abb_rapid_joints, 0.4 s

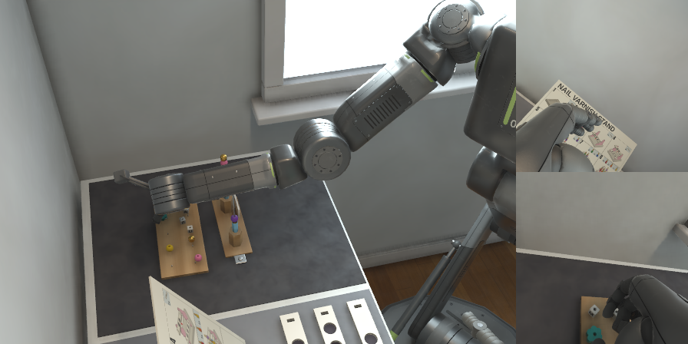R joints 48 15 35 36 -57 -86 124, 464 -592 37, 16 -26 -95, -83 -55 1, 14, tips 17 26 107, 17 68 108, 6 43 74, -10 40 66, -22 39 60. L joints 31 29 -10 105 83 -56 51, 511 106 386, -5 -98 -17, -100 5 1, 96, tips 15 12 123, 21 -106 124, 4 -106 125, -13 -107 122, -28 -104 102. Torso joints 355. Base. Camera 944 234 1088, -48 -51 -71, -73 69 0
T_ROB_R: MoveAbsJ [47.8,14.8,34.7,35.7,-57.0,-86.2,124.0], vmax, fine, tool0;
T_ROB_R: g_MoveTo 14.5;
T_ROB_R: Set_thumb [16.9,26.1,106.5];
T_ROB_R: Set_index [17.4,67.7,108.1];
T_ROB_R: Set_middle [6.4,43.4,74.2];
T_ROB_R: Set_ring [-9.5,40.3,66.1];
T_ROB_R: Set_little [-21.6,39.1,59.5];
T_ROB_L: MoveAbsJ [31.3,29.4,-10.4,104.8,82.8,-56.1,50.9], vmax, fine, tool0;
T_ROB_L: g_MoveTo 96.0;
T_ROB_L: Set_thumb [15.0,12.0,123.1];
T_ROB_L: Set_index [21.1,-105.6,124.2];
T_ROB_L: Set_middle [4.0,-106.2,125.3];
T_ROB_L: Set_ring [-12.6,-106.9,121.5];
T_ROB_L: Set_little [-28.2,-104.4,102.2];
Set_torso [354.6];
Set_base [0.0,0.0,0.0];

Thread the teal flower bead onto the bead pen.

T_ROB_R: MoveAbsJ [48.6,15.7,34.5,31.3,-57.0,-84.3,126.8], vmax, fine, tool0;
T_ROB_R: Set_middle [6.5,43.4,74.3];
T_ROB_R: Set_ring [-9.5,40.4,66.2];
T_ROB_R: Set_little [-20.7,39.4,59.3];
Set_base [0.0,0.1,0.0];
